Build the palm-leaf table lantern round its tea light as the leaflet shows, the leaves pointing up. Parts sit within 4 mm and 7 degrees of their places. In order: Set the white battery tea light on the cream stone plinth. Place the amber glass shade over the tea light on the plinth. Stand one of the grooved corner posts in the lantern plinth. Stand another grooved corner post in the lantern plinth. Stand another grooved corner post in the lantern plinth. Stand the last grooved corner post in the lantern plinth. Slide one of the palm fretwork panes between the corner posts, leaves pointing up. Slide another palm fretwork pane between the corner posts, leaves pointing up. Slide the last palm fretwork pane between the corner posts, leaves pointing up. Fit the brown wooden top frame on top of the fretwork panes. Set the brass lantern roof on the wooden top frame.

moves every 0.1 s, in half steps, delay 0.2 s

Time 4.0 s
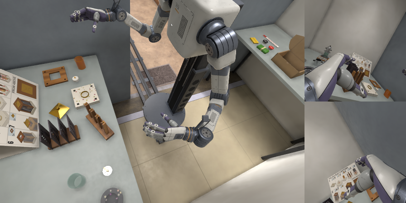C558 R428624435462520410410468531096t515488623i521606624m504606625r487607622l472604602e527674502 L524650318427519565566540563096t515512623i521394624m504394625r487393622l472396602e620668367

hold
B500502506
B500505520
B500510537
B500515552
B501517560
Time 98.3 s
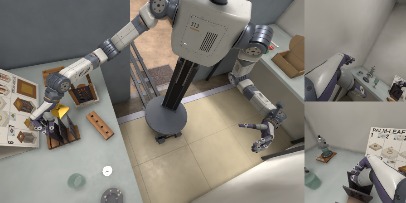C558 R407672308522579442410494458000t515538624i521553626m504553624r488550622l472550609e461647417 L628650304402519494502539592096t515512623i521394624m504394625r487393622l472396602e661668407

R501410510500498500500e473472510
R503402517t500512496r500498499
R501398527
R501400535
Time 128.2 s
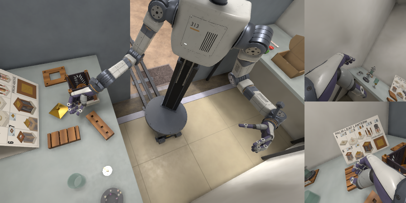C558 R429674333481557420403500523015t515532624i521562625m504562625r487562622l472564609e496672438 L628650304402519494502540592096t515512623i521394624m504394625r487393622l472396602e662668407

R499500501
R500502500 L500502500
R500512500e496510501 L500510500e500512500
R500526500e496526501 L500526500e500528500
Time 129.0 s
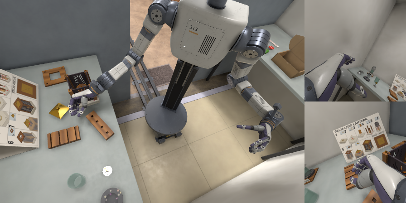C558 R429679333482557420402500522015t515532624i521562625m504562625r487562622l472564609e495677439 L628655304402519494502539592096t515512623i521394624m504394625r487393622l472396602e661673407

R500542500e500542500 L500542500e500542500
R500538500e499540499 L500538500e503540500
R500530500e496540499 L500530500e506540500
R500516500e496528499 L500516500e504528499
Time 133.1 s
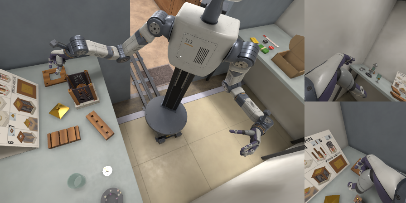C558 R389666391459577451428505569032t515514624i515579625m506544574r490540566l478539560e473679446 L628670304402519494502539592096t515512623i521394624m504394625r487393622l472396602e661688407

R446544576509522494500e493492515
R446548576509522494500e493492513
R448550573509520494500e491490508
R451554567509518494500e491490506
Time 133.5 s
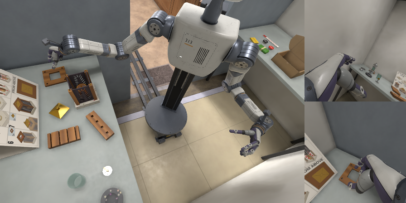C558 R376676411456582464441504581032t515514624i515579625m506544574r490540566l478539560e472677450 L628670304402519494502540592096t515512623i521394624m504394625r487393622l472396602e661688407

R456560563509518494500e491492503
R466560548507514496500e494496500
R477554534504510499500e499500499
R486544520503506500500e501502499
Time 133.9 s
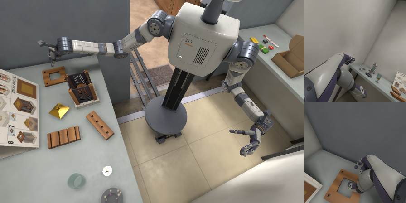C558 R366688426456586475453501588032t515514624i515579625m506544574r490540566l478539560e470675452 L628670304402519494502540592096t515512623i521394624m504394625r487393622l472396602e661688407

R493532510501504499500
R499520504
R501512501
R500506500
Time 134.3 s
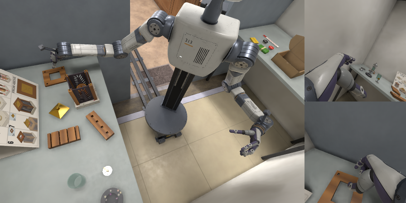C558 R363697430456587478456500590032t515514624i515579625m506544574r490540566l478539560e470675451 L628670304402519494502540592096t515512623i521394624m504394625r487393622l472396602e661688407

hold
hold
R497512497
R494528494
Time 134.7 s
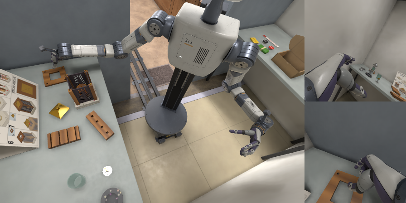C558 R363698430456587478456500590032t515514624i515579625m506544574r490540566l478539560e470676451 L628670304402519494502540592096t515512623i521394624m504394625r487393622l472396602e661688407

R490542493501500501500
R489544491
R490538493
R493528496499500501500t500505500i500495500
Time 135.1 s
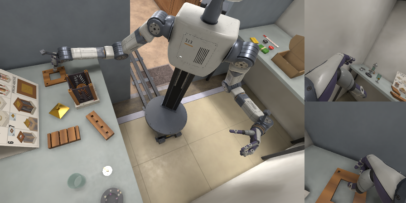C558 R362703429455587478456500590032t515514624i515579625m506544574r490540566l478539560e470676449 L628670304402519494502540592096t515512623i521394624m504394625r487393622l472396602e661688407

R494520497
R496516499t500505500i500495500
Rt500504500i500495500
Ri500495500
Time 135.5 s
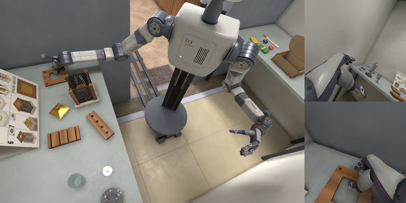C558 R360710428454586478456500590026t515518624i515575625m506544574r490540566l478539560e470677447 L628670304402519494502540592096t515512623i521394624m504394625r487393622l472396602e661688407

Rt500504500i500495500
Ri500494500
Rt499504500i500494500
Rt499504500i500493500
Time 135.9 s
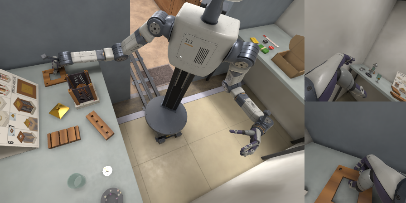C558 R360710428454586478456500590023t516520624i515572626m506543574r490540566l478539560e470677447 L628670304402519494502540592096t515512623i521394624m504394625r487393622l472396602e661688407

Rt500504499i501493498r500500499l500500499
Rt501514497i502484495m500500497r500500497l500500497
Rt502523493i504476491l501500497
R500496500t502525493i504475492m500500497r500500497
R500484500t502526493m500500497r500500497l501501497
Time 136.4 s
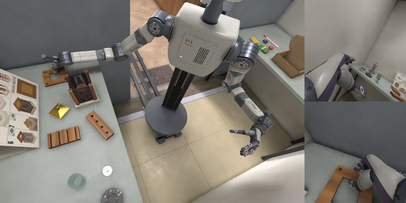C558 R360710428454586478456500590018t516523624i515568625m506544573r490540565l478539558e470677447 L628670304402519494502540592096t515512623i521394624m504394625r487393622l472396602e661688407

R500462500t501522494i502479493m500500497e493492510
R501442499500498500500t502515497i500487497m500500497r500500497e490488513
R504420496500496500500t503513497i499488497m500500497r500500497l500500498e487484513
R507406493500494500500t504516496i501486496m500500497l500500498e484484513
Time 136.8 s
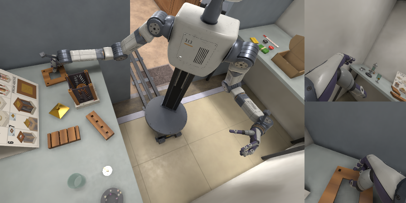C558 R360705428454586478456500590018t514523624i516568625m506544569r490540561l479540555e470676448 L628670304402519494502539592096t515512623i521394624m504394625r487393622l472396602e661688407

R511398489500488500500t503518495i502482495m500500497r500501497l500501498e483482514
R517398483500484500500t503521494i503480494m500500497l500501498e486482514
R526402475500478500500t503523493i504478493m500501498e487482515
R533410468499470499500t503526492i504476491m500501498r500501499l500501499
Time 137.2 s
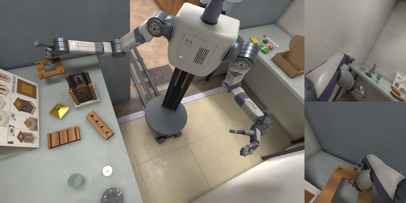C558 R362685426456586475450500587018t516523624i515568625m506544565r490540558l478541553e467673451 L628670304402519494502539592096t515512623i521394624m504394625r487393622l472396602e661689407

R537426464499466499500m500501499l500501499
R539442462500464500500r500501499
R540460461500462500500i504476492r500501499
R540470458500462500500
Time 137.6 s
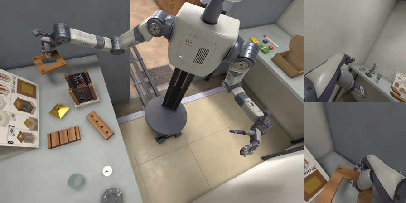C558 R369668418462586466433500574018t516523624i515568625m506545563r490541557l478542551e465670454 L628670304402519494502539592096t515512623i521394624m504394625r487393622l472396602e661688407

R540480458499464499500e507502513
R540486458499464499500e508502514
R539488459499462499500
R539488459499462499500
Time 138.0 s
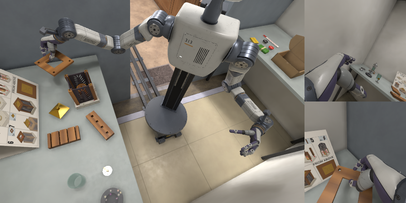C558 R378662409473586457415500553018t515523624i518568625m506545563r490542556l478542551e466670456 L628670304402519494502539592096t515512623i521394624m504394625r487393622l472396602e661688407

R541486459500464500500
R541486459499464501500
R540488458499462499500t505525492i501476492r499501500
R540488458499462499500
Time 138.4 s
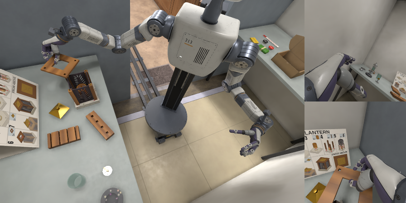C558 R387659400486586452404499528018t515523624i518568625m506545563r490542556l478542551e467671458 L628670304402519494502539592096t515512623i521394624m504394625r487393622l472396602e661688407

R539488457500462500500
R539488457500464500500
R540488458499464499500
R540494458499462499500e493492501
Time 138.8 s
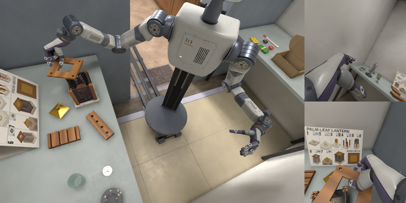C558 R395657391498586450400500503018t517524624i515568625m506545563r490543556l478542551e467671458 L628670304402519494502540592096t515512623i521394624m504394625r487393622l472396602e661688407

R540500458500462500500e493494501
R539506459500464500500e494498497
R534516464499468499500e500504494
R529526469499474499500e507508496
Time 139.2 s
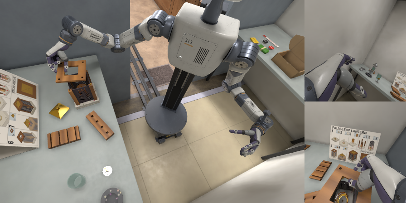C558 R405656381513586451404499473018t518524624i515568625m506545563r490543556l478542551e465669458 L628670304402519494502540592096t515512623i521394624m504394625r487393622l472396602e661688407

R516526482499486499500
R506524494
R500518500500500500500
R499512501t501525493
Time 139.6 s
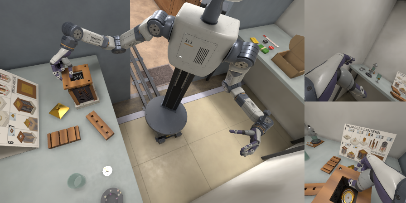C558 R411661375521586454409500458018t518524624i515568625m506545563r490543556l478542551e466670457 L628670304402519494502539592096t515512623i521394624m504394625r487393622l472396602e661688407

hold
hold
hold
R499500499500496500500
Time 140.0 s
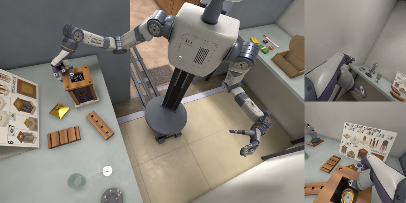C558 R410663375521586454409500458018t517523624i515568625m506545563r490543556l478542551e468672457 L628670304402519494502539592096t515512623i521394624m504394625r487393622l472396602e661688407

R499502499500494500500
R497502500501494499500
R497502500
R499500499500498500500
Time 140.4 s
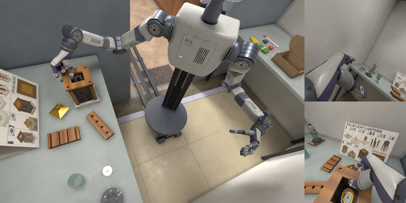C558 R410663375522586454410500456018t516523624i515568625m506545563r490543556l478542551e468671457 L628670304402519494502539592096t515512623i521394624m504394625r487393622l472396602e661688407

hold
hold
hold
R500502500501502499500
R500506500503502497500
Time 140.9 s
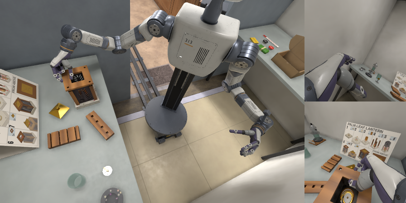C558 R410664375523586455411500454018t516523624i515568625m506545563r490543556l478542551e467671457 L628670304402519494502539592096t515512623i521394624m504394625r487393622l472396602e661688407

R500508500
R500512500
R501514501
R501512501
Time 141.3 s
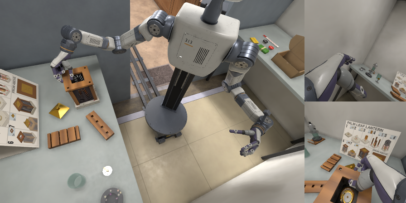C558 R410665375524586456411501455018t516523624i515568625m506545563r490543556l478542551e467671457 L628670304402519494502539592096t515512623i521394624m504394625r487393622l472396602e661688407

R500508500
R500506500
R500504500
R500502500
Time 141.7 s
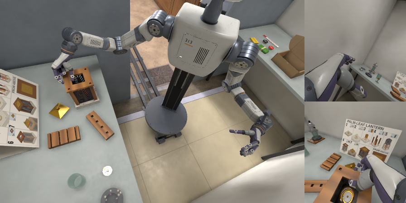C558 R410667375524586456411501455018t516523624i515568625m506545563r490543556l478542551e468672457 L628670304402519494502540592096t515512623i521394624m504394625r487393622l472396602e661688407

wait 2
Rt501513497i502487497
Rt499500500i500499500
Rt500498500i500502500
Rt500496500i500504500
R500500500t500492500i500508500m500499503r500499502l500499501
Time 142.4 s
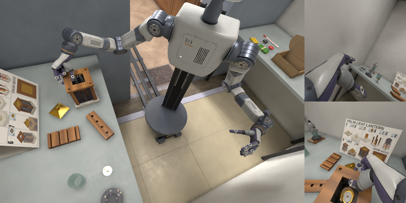C558 R410668375524586456411501455019t516523624i516569625m506545563r490543556l478542551e469672457 L628670304402519494502540592096t515512623i521394624m504394625r487393622l472396602e661688407

Rt499493500i500508500m500499507r500500504l501498505
Rt499496500i500505500m500498507r500499504l500499503
R500496500t499500500m500500506r501497504l501498506
R500484500m500500505r500498504
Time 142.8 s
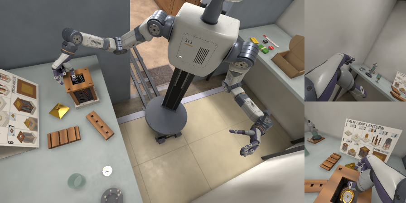C558 R410668375524586456411501455030t516515625i515576626m506544566r490542558l478541552e468672457 L628670304402519494502539592096t515512623i521394624m504394625r487393622l472396602e661688407

R500470500r500498504
R500454500r500500502l500500502
R497444497499500499500r500500502
R487454493494498497500
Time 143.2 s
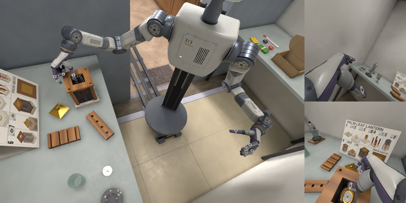C558 R410665375524586456411501455031t515515625i515578625m506543573r490540563l479539558e467671457 L628670304402519494502540592096t515512623i521394624m504394625r487393622l472396602e661688407

R478472486489496494500t500505500i500495500r500501502
R463498477485494490500
R452522468479492487500t500505500i500495500r500500501
R441544463475490486500t500505500i500495500
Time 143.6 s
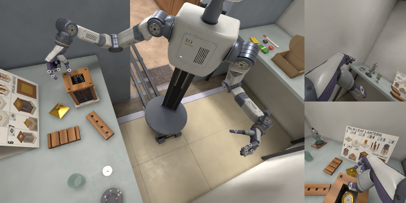C558 R408656374525585454411501454031t515515625i515578626m506543574r490540565l478539559e462667454 L628670304402519494502540592096t515512623i521394624m504394625r487393622l472396602e661688407

R438560460472488486500t500503499
R442572461475490486500t501511498i501489498m500500499r500500498l501500499
R449582466476492487500t500504499i500496499m500500501r500500499l501500500
R461588474482494490500t500509498i500491498m500500498r500501498l501500498
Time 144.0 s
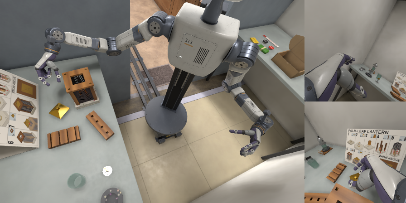C558 R396663366539571441416502446020t515522625i515571626m506543574r490540566l478539559e460667446 L628670304402519494502540592096t515512623i521394624m504394625r487393622l472396602e661688407

R472588480487496493500t499496501i499505501m500500501r500500501l500500501
R485578487493498496500
R492562494496500499500
R496544499
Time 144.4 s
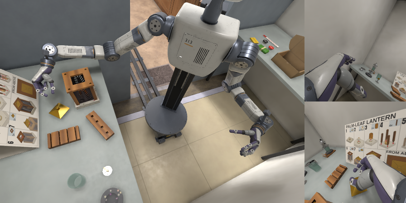C558 R388680360548559435419501442009t515530623i516563624m506543573r490540565l479539558e459667435 L628670304402519494502539592096t515512623i521394624m504394625r487393622l472396602e661688407

R499530499
R500518500
R500512500
hold
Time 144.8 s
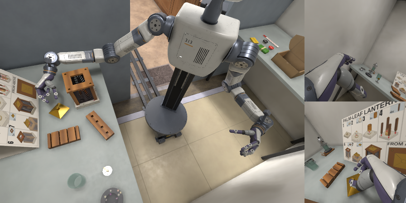C558 R386690359548557433419500441017t515524624i515569625m506543574r490540566l479539560e459668432 L628670304402519494502540592096t515512623i521394624m504394625r487393622l472396602e661688407

hold
hold
R503512494
R507526490
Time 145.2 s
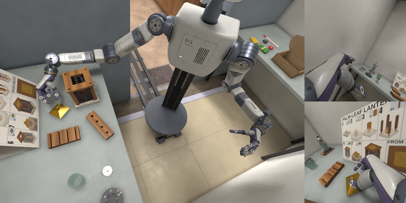C558 R386692359548557433419500442018t515524624i515570625m506543574r490540566l479539560e460668432 L628670304402519494502540592096t515512623i521394624m504394625r487393622l472396602e661688407

R510538485500498500500
R513542482
R510534485
R509526489t500505500i500495500
